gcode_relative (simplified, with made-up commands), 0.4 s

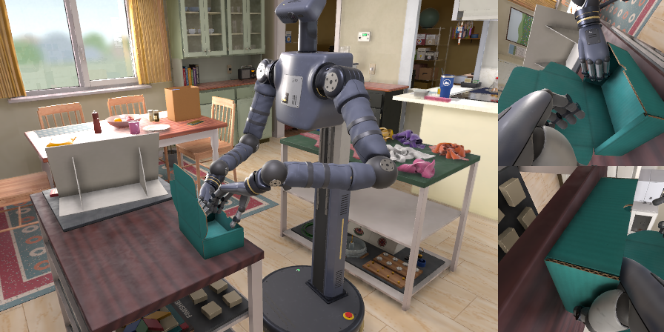R 553 16 849, 79 -9 -60, 7 100 -6, 4, tips 10 42 123, 20 61 124, 4 61 126, -13 62 122, -28 60 109. L 517 242 954, 49 -7 -87, -16 97 -17, 66, tips 15 -6 125, 22 -87 126, 4 -87 125, -12 -87 122, -28 -89 109. Base. Camera 901 1135 1468, -44 -83 -34, -88 47 -2

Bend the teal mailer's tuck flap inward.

T1 G91 G1 X0.0 Y0.0 Z0.0 A0.0 B0.0 C0.0 S0.6
T2 G91 G1 X12.8 Y17.2 Z41.7 A-16.5 B12.7 C-1.0 S66.0
